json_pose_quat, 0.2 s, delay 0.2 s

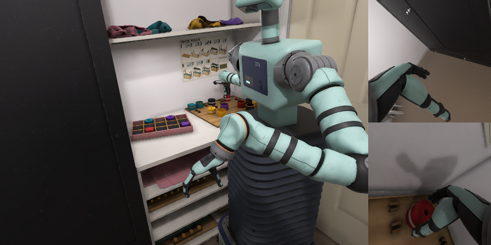R -140 -805 49, 0 0 -100, -62 -79 0, 70, tips 13 -2 105, 18 80 106, 4 81 106. L 416 309 163, 0 0 -100, -100 0 0, 81, tips 13 10 103, 18 -89 104, 3 -90 105. Base. Camera 554 799 590, -18 -90 -40, -97 24 -9
{"right": {"position": [-0.140, -0.805, 0.049], "rotation": [0.001, -0.945, 0.328, 0.001], "gripper": 0.070, "thumb": [0.013, -0.002, 0.105], "index": [0.018, 0.080, 0.106], "middle": [0.004, 0.081, 0.106]}, "left": {"position": [0.416, 0.309, 0.163], "rotation": [0.001, 0.707, -0.707, 0.000], "gripper": 0.081, "thumb": [0.013, 0.010, 0.103], "index": [0.018, -0.089, 0.104], "middle": [0.003, -0.090, 0.105]}, "base": [0.000, 0.000, 0.000]}

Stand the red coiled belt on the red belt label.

{"right": {"position": [-0.141, -0.805, 0.046], "gripper": 0.060, "thumb": [0.013, 0.005, 0.105], "index": [0.018, 0.073, 0.106], "middle": [0.004, 0.073, 0.106]}}
